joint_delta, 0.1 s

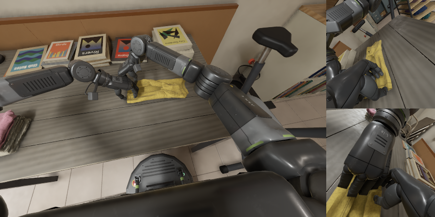R joints 83 3 -71 57 85 -68 -37, 589 86 780, -1 -5 -100, 11 99 -5, 34, tips 15 22 124, 21 72 125, 4 71 125, -13 72 121, -28 73 109. L joints 97 47 -101 102 109 -42 -37, 497 91 780, 1 -5 -100, -17 98 -5, 34, tips 15 -22 124, 21 -71 125, 4 -72 126, -13 -71 122, -27 -73 109. Torso joints 182. Base. Head -9 52. Camera 162 -24 1244, 46 -8 -88, -15 -99 2

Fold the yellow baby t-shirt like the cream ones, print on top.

R490496498491496509491501t500500500i500500500m500500500r500500500l500500500 L497495485493504516489501t500500500i500500500m500500500r500500500l500500500 B500500500
